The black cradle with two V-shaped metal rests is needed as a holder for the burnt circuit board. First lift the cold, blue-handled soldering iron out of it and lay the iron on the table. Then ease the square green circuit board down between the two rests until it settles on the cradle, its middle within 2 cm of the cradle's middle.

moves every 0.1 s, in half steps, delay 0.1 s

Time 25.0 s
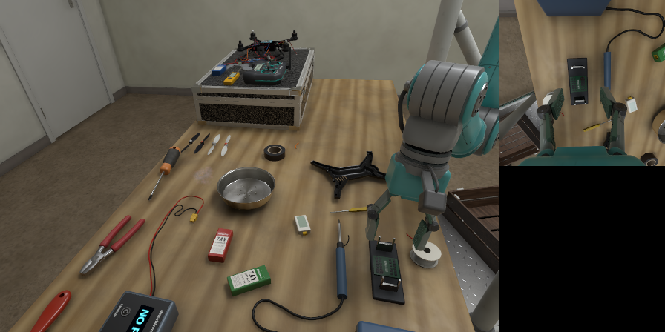C535 R548601339486598485404490525063

R502490501
hold
hold
hold
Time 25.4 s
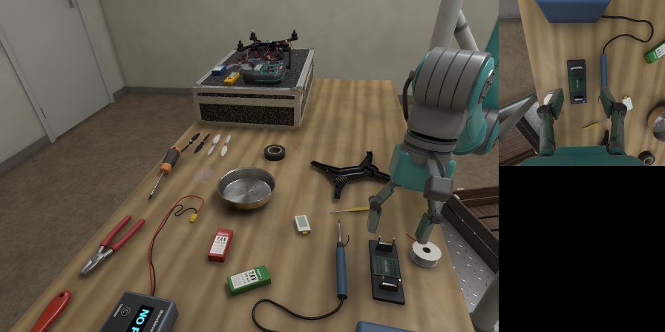C535 R548598339484597483404488526063

hold
hold
hold
hold
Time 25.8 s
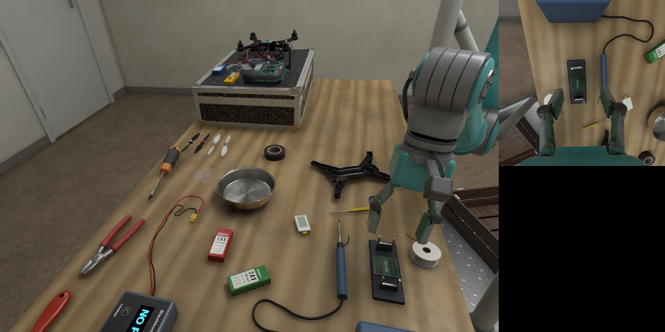C535 R548598339484597483404488526063

hold
hold
hold
hold
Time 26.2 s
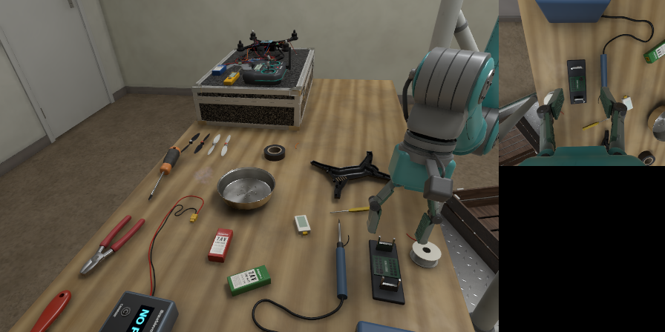C535 R548598339484597483404488526063

hold
hold
hold
hold
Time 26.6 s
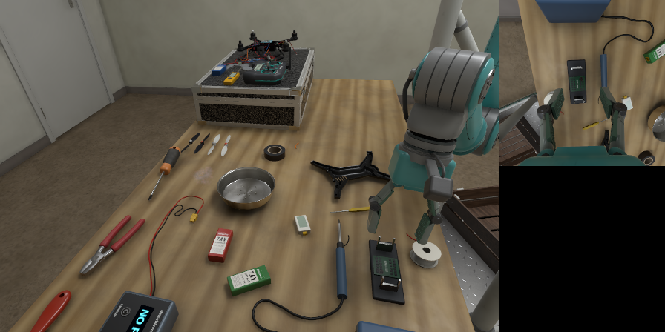C535 R548598339484597483404488526063

hold
hold
hold
hold
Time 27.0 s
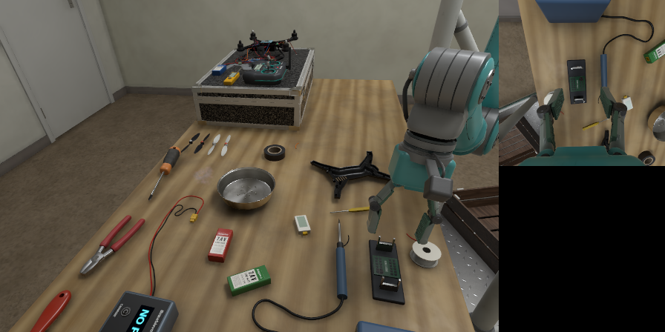C535 R548598339484597483404488526063

done
